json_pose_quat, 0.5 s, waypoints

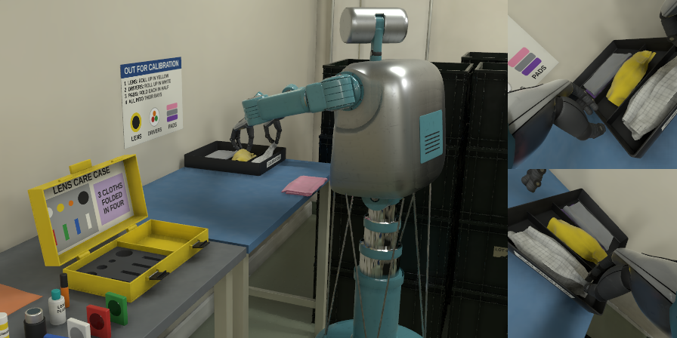R 632 -226 916, -21 -6 -98, 94 25 -22, 0, tips 15 43 123, 21 55 124, 4 55 124. L 621 2 933, 1 -9 -100, -100 -5 0, 30, tips 15 -25 124, 21 -69 125, 4 -70 125. Base. Camera -852 1781 1462, 60 -75 -26, -78 -63 1
{"right": {"position": [0.632, -0.226, 0.916], "rotation": [0.067, -0.604, -0.789, 0.089], "gripper": 0.000, "thumb": [0.015, 0.043, 0.123], "index": [0.021, 0.055, 0.124], "middle": [0.004, 0.055, 0.124]}, "left": {"position": [0.621, 0.002, 0.933], "rotation": [0.030, 0.725, -0.687, 0.032], "gripper": 0.030, "thumb": [0.015, -0.025, 0.124], "index": [0.021, -0.069, 0.125], "middle": [0.004, -0.070, 0.125]}, "base": [0.000, 0.000, 0.000]}

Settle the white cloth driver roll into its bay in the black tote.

{"right": {"position": [0.626, -0.228, 0.909], "rotation": [0.050, -0.606, -0.791, 0.066], "thumb": [0.016, 0.048, 0.121], "index": [0.020, 0.050, 0.123], "middle": [0.004, 0.056, 0.124]}, "left": {"position": [0.621, 0.001, 0.933], "thumb": [0.015, -0.024, 0.124], "index": [0.021, -0.070, 0.125]}}
